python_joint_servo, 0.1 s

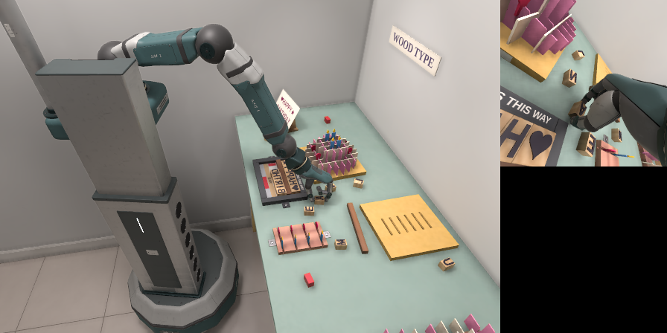R joints 103 71 82 -14 -19, -78 -636 21, -21 -5 -98, 4 -100 4, 17, tips 15 25 125, 15 69 125, 7 44 72. Torso joints 817. Base. Camera -833 -525 824, 74 12 -66, 11 -99 -5
arm.servo_j([1.790, 1.245, 1.430, -0.246, -0.328])
arm.gripper.move(0.017)
arm.move_thumb(0.015, 0.025, 0.125)
arm.move_index(0.015, 0.069, 0.125)
arm.move_middle(0.007, 0.044, 0.072)
torso.move(0.817)
base.move(0.000, 0.000, 0.000)

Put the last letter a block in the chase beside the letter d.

arm.servo_j([1.789, 1.246, 1.428, -0.246, -0.329])
arm.gripper.move(0.014)
arm.move_thumb(0.015, 0.026, 0.124)
arm.move_index(0.015, 0.068, 0.125)
